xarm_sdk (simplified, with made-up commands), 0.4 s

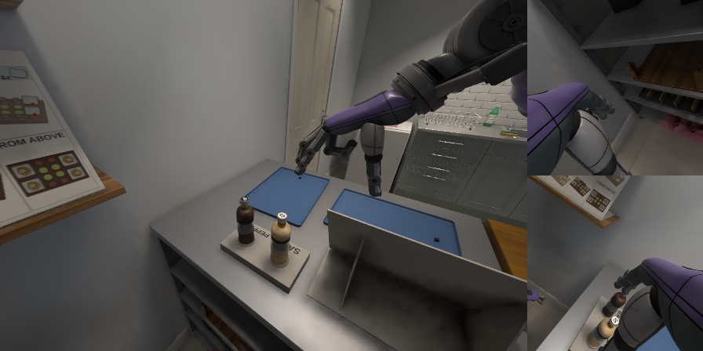R 388 -152 1280, -3 10 -99, 58 81 7, 96, tips 15 -12 123, 24 106 124, 7 106 126, -10 40 66. L 304 200 654, 0 -1 -100, -96 -30 0, 96, tips 15 12 123, 21 -106 124, 4 -106 125, -13 -107 122. Base. Head -6 29. Camera 129 -9 1431, 87 -9 -48, -10 -100 0
right.set_servo_cartesian([387.9, -151.7, 1279.6, 176.0, -4.7, 144.6])
right.set_gripper_position(850)
right.move_thumb(14.8, -12.3, 122.9)
right.move_index(23.8, 105.6, 124.3)
right.move_middle(6.7, 106.2, 125.7)
right.move_ring(-10.2, 40.4, 66.0)
left.set_servo_cartesian([303.6, 199.7, 654.4, -180.0, -0.4, -72.8])
left.set_gripper_position(850)
left.move_thumb(15.0, 12.0, 123.1)
left.move_index(21.1, -105.7, 124.2)
left.move_middle(4.0, -106.2, 125.3)
left.move_ring(-12.5, -106.9, 121.6)
base.move(0.0, 0.0, 0.0)
head.move(-5.7, 28.5)

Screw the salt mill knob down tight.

right.set_servo_cartesian([384.9, -147.7, 1279.9, 179.1, -0.7, 146.6])
right.set_gripper_position(847)
right.move_thumb(15.0, -11.9, 123.3)
right.move_index(23.1, 105.6, 124.6)
right.move_middle(6.8, 106.3, 125.7)
right.move_ring(-10.1, 40.4, 66.1)
left.set_servo_cartesian([303.5, 199.6, 654.3, -180.0, -0.4, -72.8])
left.move_index(21.1, -105.6, 124.2)
base.move(-0.2, 0.0, 0.0)
head.move(-5.6, 28.4)
